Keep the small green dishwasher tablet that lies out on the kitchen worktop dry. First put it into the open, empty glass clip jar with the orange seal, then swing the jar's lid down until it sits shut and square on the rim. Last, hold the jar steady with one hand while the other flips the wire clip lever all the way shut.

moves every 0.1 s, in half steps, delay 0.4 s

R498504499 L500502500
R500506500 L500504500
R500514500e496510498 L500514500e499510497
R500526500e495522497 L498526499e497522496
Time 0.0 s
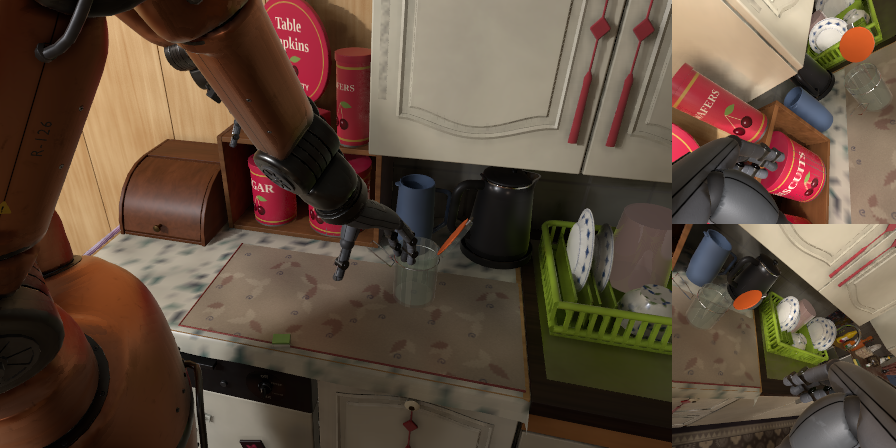C531 R509600383499600500587501550080t513490603i518589604m503590605r489590602e463498323 L457596493501600500413500450081t513510603i518411604m503411605r489410602e387503447

R498538499e495534497 L498536499e497534496
R498546499e499540497 L500544500e498540499
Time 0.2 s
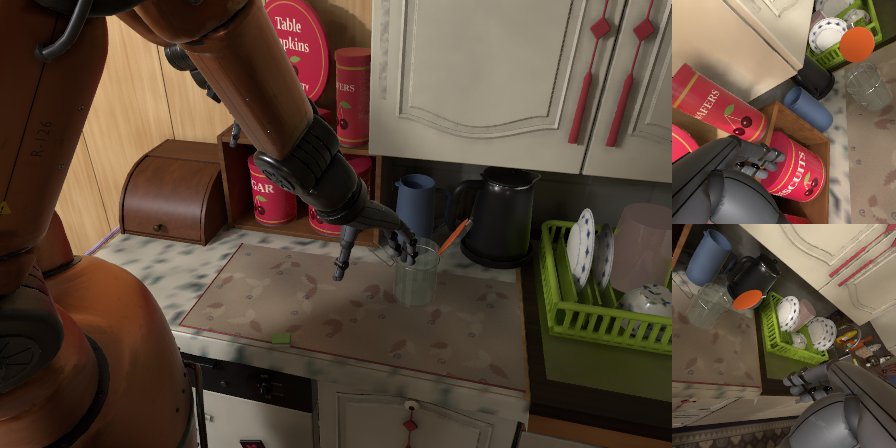C531 R508600383499600500587501550080t513490603i518589604m503590605r489590602e464498323 L457596493501600500413501450081t513510603i518411604m503411605r489410602e387503447

R498554499e504544502 L500552500e501544503
R500554500e504542502 L500552500e501542503
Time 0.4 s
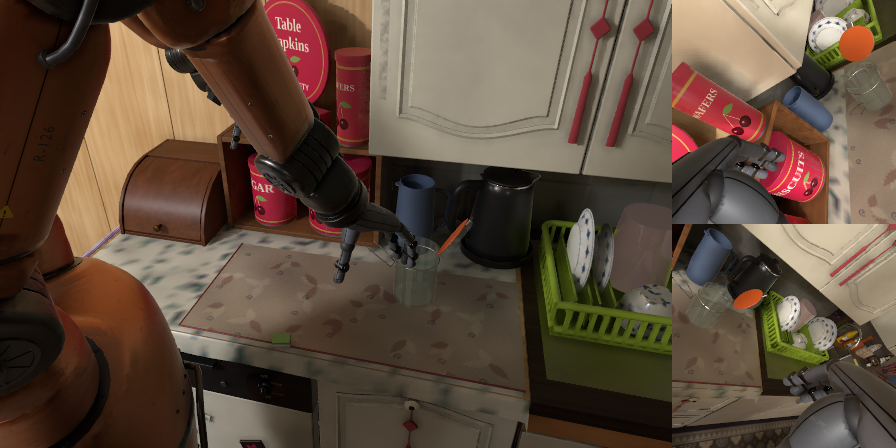C531 R509602383499600500587501550080t513490603i518589604m503590605r489590602e463501323 L457599493500600500413500450081t513510603i518411604m503411605r489410602e387505447

R500548500e500540500 L500548500e500540500
R500544500e496538498 L498542499e499538497
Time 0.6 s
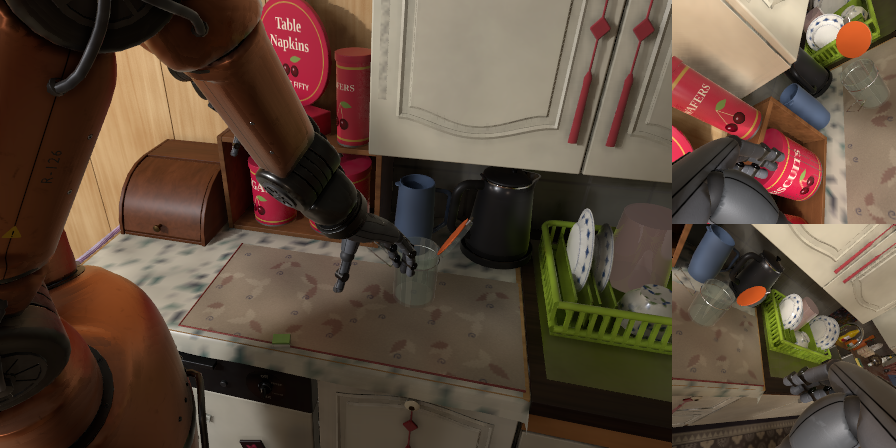C531 R508606383499600500587501550080t513490603i518589604m503590605r489590602e463503323 L457602493501600500413500450081t513510603i518411604m503411605r489410602e387508447

R499542497e496538498 L498542499e499538497
R499542497e495538496 L500540500e499538497
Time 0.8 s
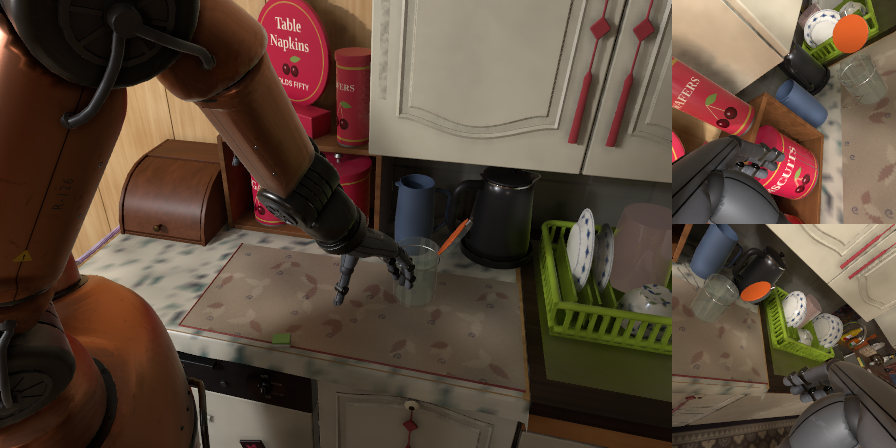C531 R508611383499600499587501550080t513490603i518589604m503590605r489590602e464508324 L457608493501600500413501450081t513510603i518411604m503411605r489410602e387513447

R500542500e496538498 L500542500e499538497
R500542500e496538498 L500540500e497538496
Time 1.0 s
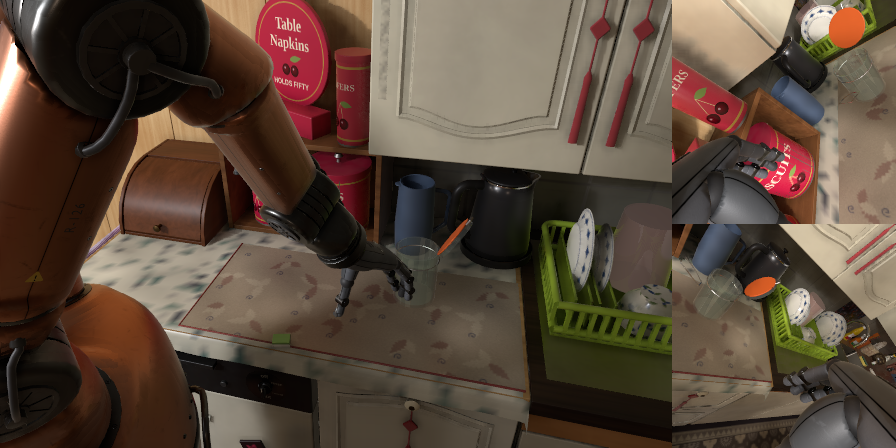C531 R509616383499600499587501550080t513490603i518589604m503590605r489590602e465513324 L457613493501600500413500450081t513510603i518411604m503411605r489410602e388517448

R498542499e496538498 L500542500e497538496
R498544499e496540498 L498542499e499538497
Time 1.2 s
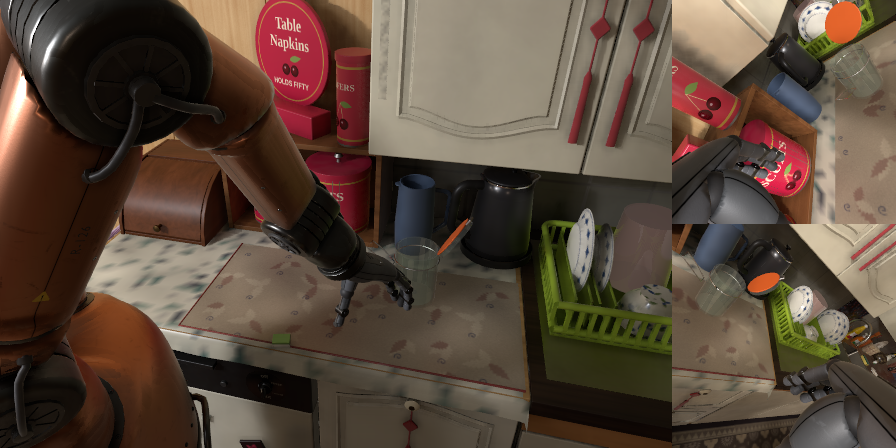C531 R508622383499600500587501550080t513490603i518589604m503590605r489590602e465519324 L457618493501600500413500450081t513510603i518411604m503411605r489410602e388524448

R500544500e496540498 L498542499e499538497
R500542500e496538498 L500542500e497538496
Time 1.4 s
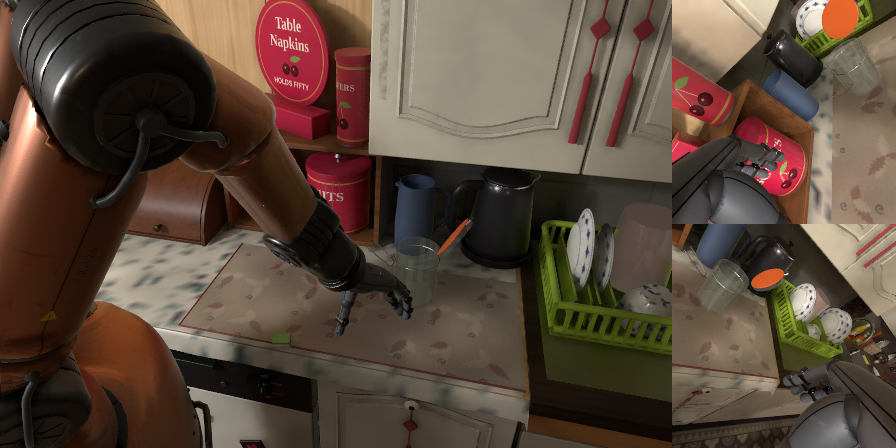C531 R509625383499600500587501550080t513490603i518589604m503590605r489590602e465521324 L457622493501600500413500450081t513510603i518411604m503411605r489410602e388526447

R500542500e496538498 L500542500e499538497
R498542499e496538498 L500542500e499538497
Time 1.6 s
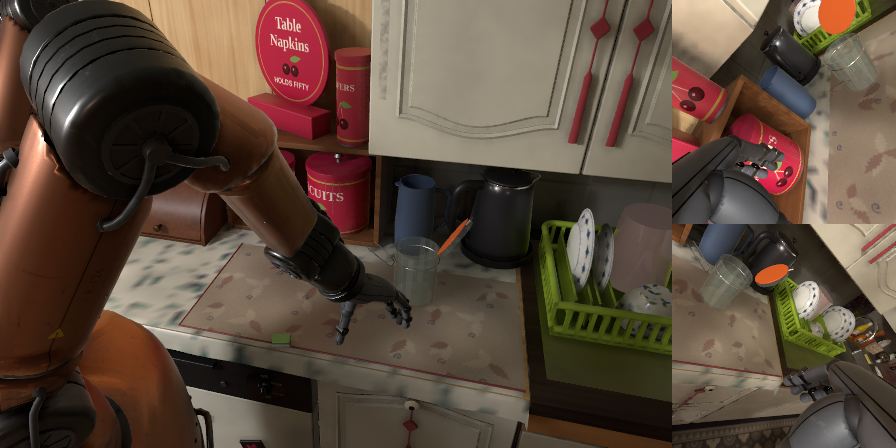C531 R508629383499600500587501550080t513490603i518589604m503590605r489590602e465526324 L457626493501600500413501450081t513510603i518411604m503411605r489410602e387530448

R498542499e496538498 L500540500e497538496
R500542500e496538498 L500540500e497538496
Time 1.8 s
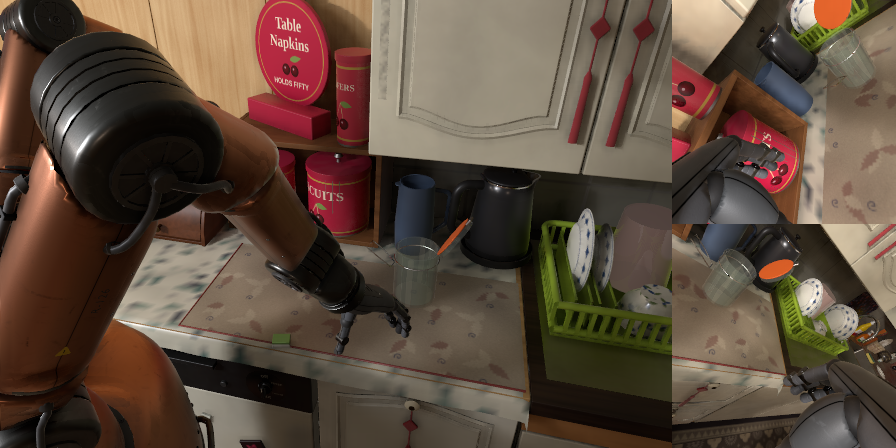C531 R508634383499600500587501550080t513490603i518589604m503590605r489590602e465530324 L457631493501600500413500450081t513510603i518411604m503411605r489410602e387535447

R500538500e493538497 L498538499e496536494
R498530499e488532492 L498528499e495532491
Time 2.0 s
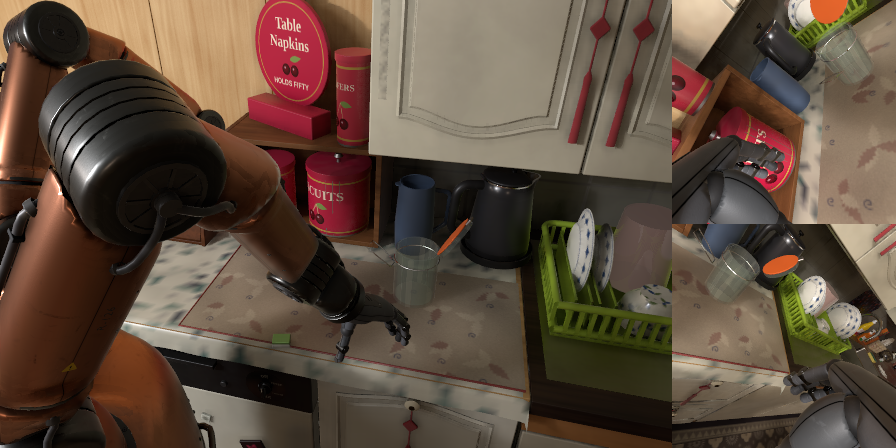C531 R508639383499600500587501550080t513490603i518589604m503590605r489590602e465537324 L457636493501600500413500450081t513510603i518411604m503411605r489410602e388541447

R499518497e490518493 L498516499e497518492
hold
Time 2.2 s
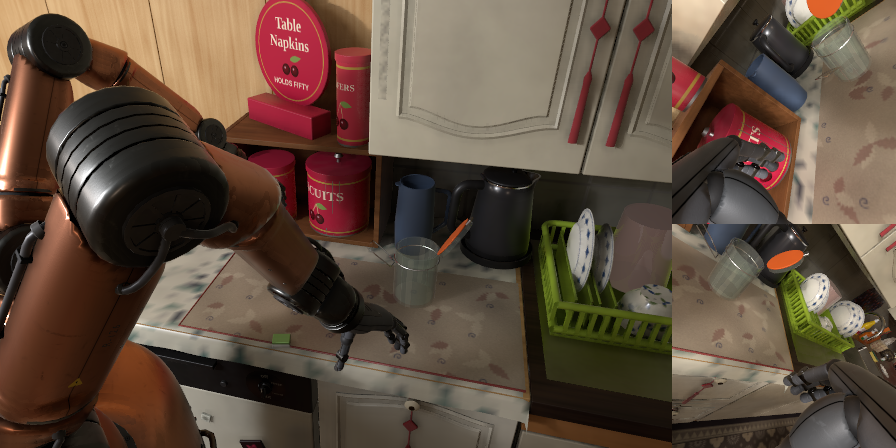C531 R508642383499600500587501550080t513490603i518589604m503590605r489590602e464539324 L457639493501600500413501450081t513510603i518411604m503411605r489410602e387544447

R500502500
hold
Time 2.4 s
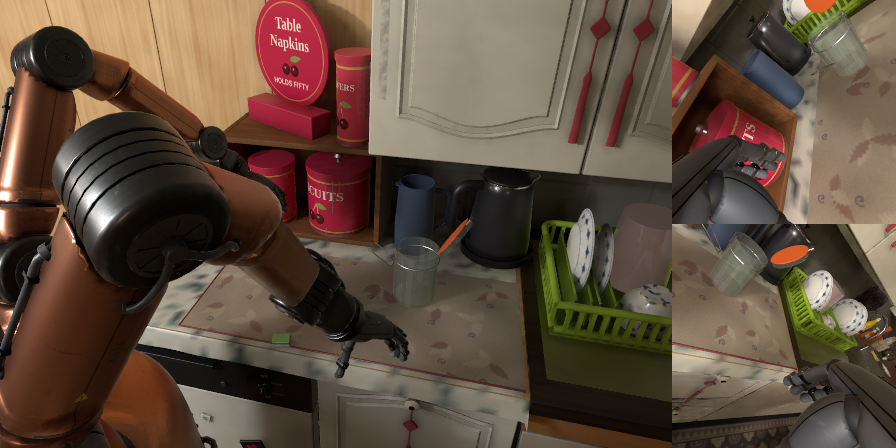C531 R509647383499600499587501550080t513490603i518589604m503590605r489590602e464545323 L457643493501600500413500450081t513510603i518411604m503411605r489410602e387550447

L500504500
hold
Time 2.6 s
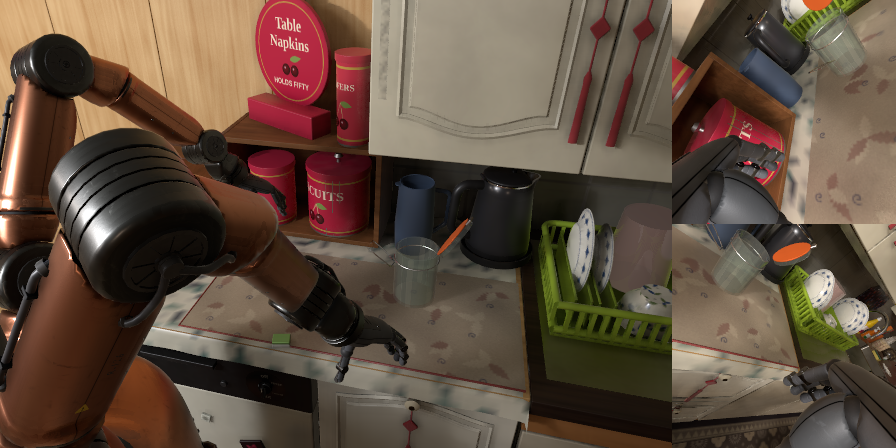C531 R508647383499600500587501550080t513490603i518589604m503590605r489590602e463546323 L457644493500600500413500451081t513510603i518411604m503411605r489410602e387550446

L500502500m500501500
Li498500500m500513500r500507501
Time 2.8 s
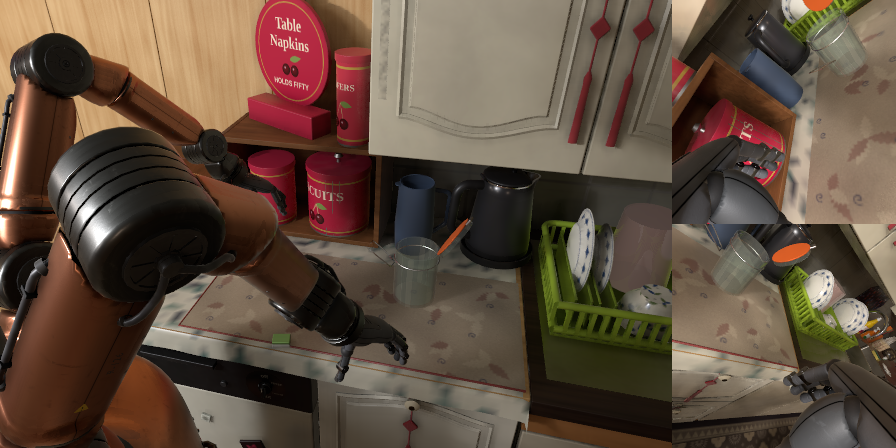C531 R509647383499600500587501550080t513490603i518589604m503590605r489590602e463546323 L457644493501600500413501450081t513510603i518411604m503411605r489410602e387550446

Li497500500m500540488r500532497
Li496500500m501547471r501553476
Li497500500m502537460r502547460
Li498500500m502516468r502525458
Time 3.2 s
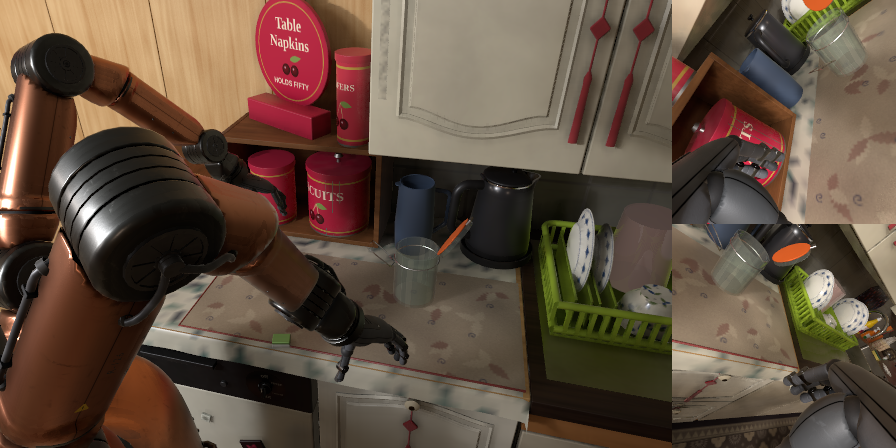C531 R509647383499600500587501550080t513490603i518589604m503590605r489590602e463546323 L457644493501600500413500450081t513510603i518411604m503411605r489410602e387550446

Lr501506474
hold
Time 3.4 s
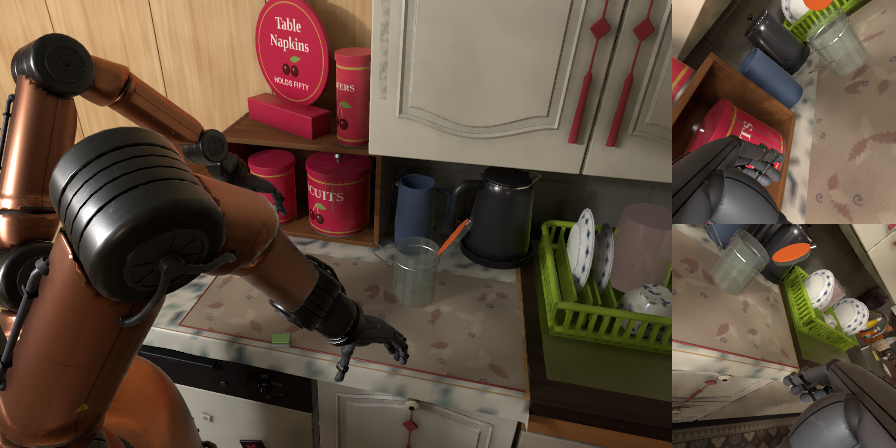C531 R509647383499600500587501550080t513490603i518589604m503590605r489590602e463546323 L457644493501600500413500450074t513510603i516411604m503437601r489430602e387550446

hold
L504512482500490500500t500489501i500512501
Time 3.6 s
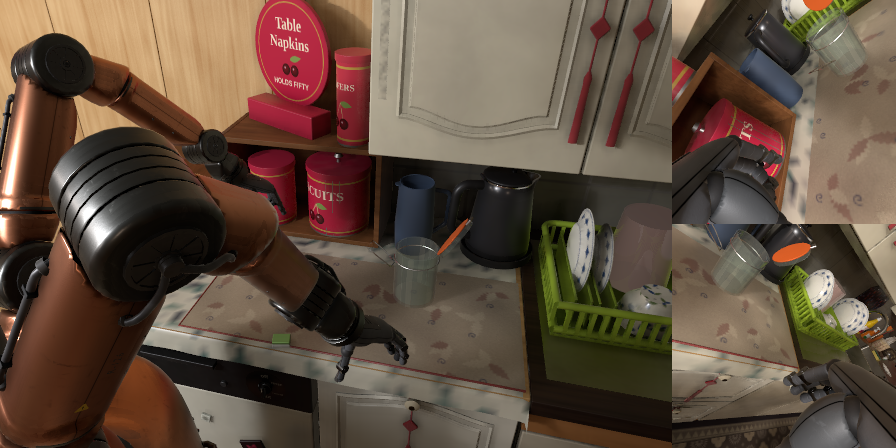C531 R508647383499600500587501550080t513490603i518589604m503590605r489590602e463546323 L457644493501600500413500450062t513510603i514411604m505461573r491465573e387550446

L506520463500482500500
L510520456502478501500t500486501i500512501
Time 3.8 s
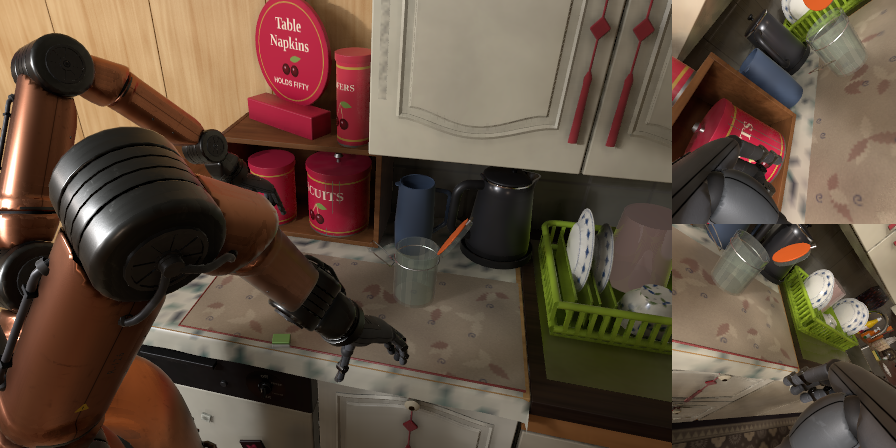C531 R508647383499600500587501550080t513490603i518589604m503590605r489590602e463546323 L457644493501600500413500450061t513510603i513411604m505463563r492467558e387550446

L509520458502478501500t500488500i500510500
L509522458500478500500t500495500i500506500
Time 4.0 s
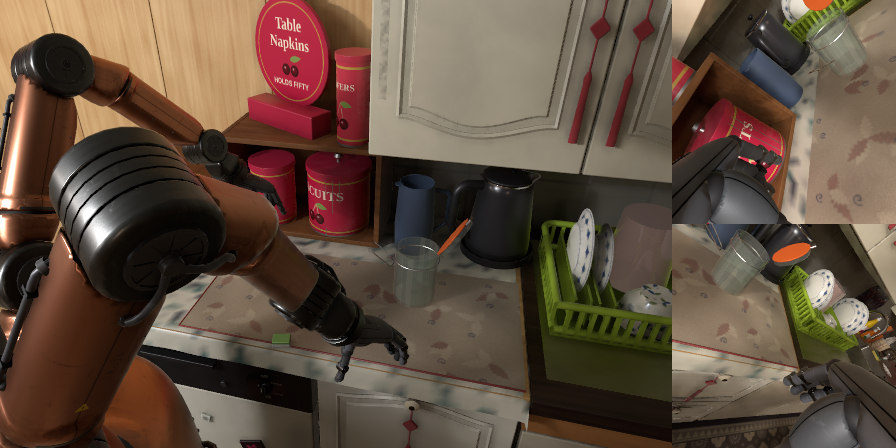C531 R508647383499600500587501550080t513490603i518589604m503590605r489590602e463546323 L457644493501600500414501449060t513510603i513411604m505463563r492467556e387550446

L510526451500474500500t500495500i500504500
L515528441500468500500t500497500i500502500r500499499
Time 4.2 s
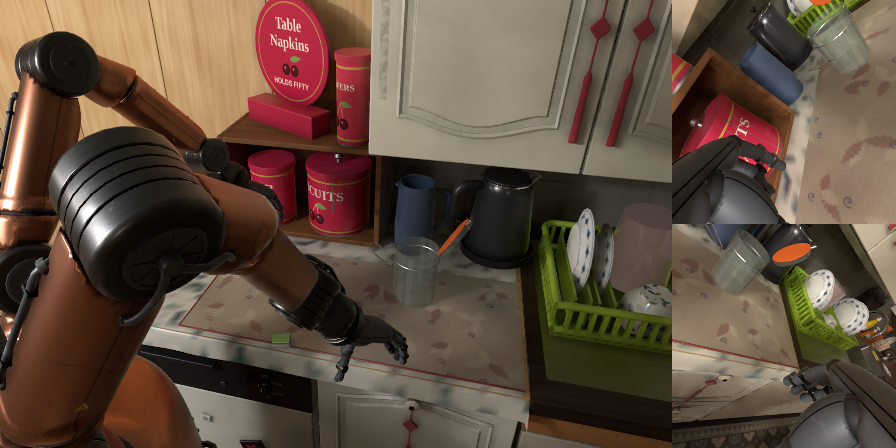C531 R508647383499600499587501550080t513490603i518589604m503590605r489590602e463546323 L458646488501600500418500443046t513501605i513422605m505463563r492467556e391549443

L517528437502466501500t500488499i500510499m500500498r500500498e591502401
L515530436502466501500t500499500i500502500m500501500r500500499
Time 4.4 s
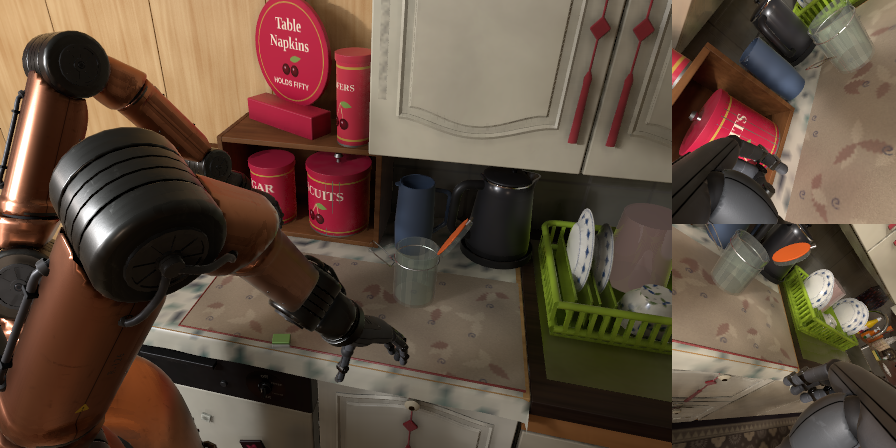C531 R509647383499600500587501550080t513490603i518589604m503590605r489590602e463546323 L459649482501600500424500435035t513493605i513429605m505463563r492467556e400546435

L516532434502466501500t500501500
L516534434500466500500t500504500m500500501r500500501
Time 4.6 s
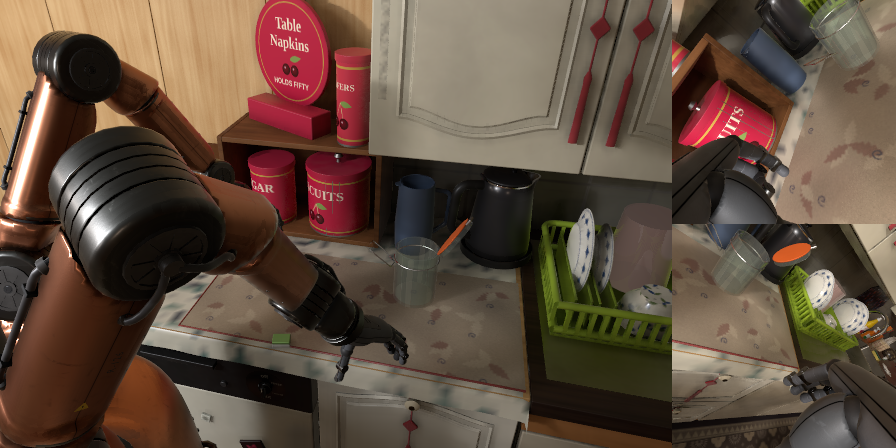C531 R508647383499600499587501550080t513490603i518589604m503590605r489590602e463546323 L460652476501600499433500426033t513492605i513430605m505463563r492467556e409546427

L514532433500466500500
L514532433500466500500
